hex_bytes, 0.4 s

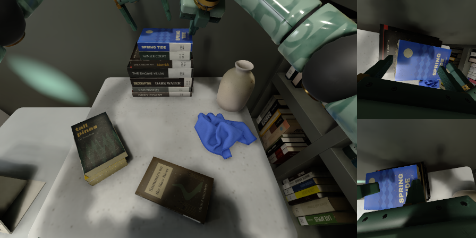R 46 195 527, -17 80 57, 99 14 9, 0. L -89 170 532, 29 93 23, 96 -28 -7, 110. Base. Head 9 52. Camera 1190, 0 78 62, 100 0 0

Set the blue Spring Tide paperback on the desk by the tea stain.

8128477D7800800800FF87FE7FF805800800800000800800800800800
